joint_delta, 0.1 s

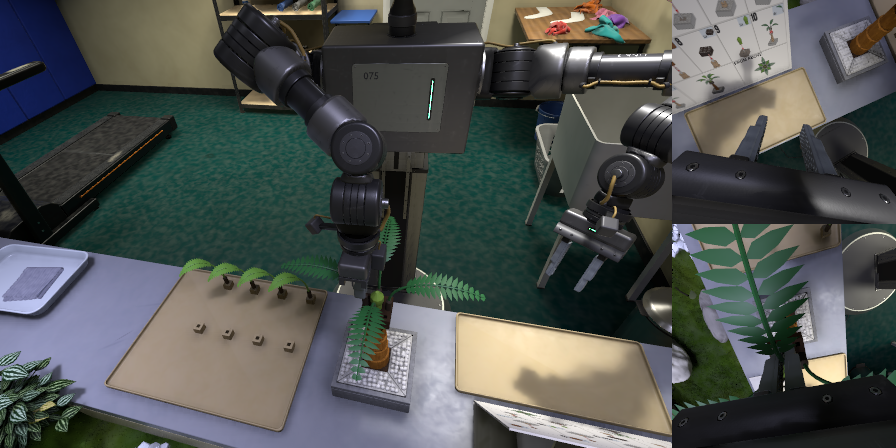R joints 118 -3 -130 84 -51 31 -87, 565 -40 292, 2 1 -100, -100 8 -2, 4. L joints 117 67 -122 126 -55 -3 -72, 473 345 273, 32 -27 -91, -64 -77 0, 43. Torso joints 777. Base. Camera 993 24 845, -73 -17 -66, -17 98 -7

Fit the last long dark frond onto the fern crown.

R492498498497503495500496 L499499500498501501499500 B500500500
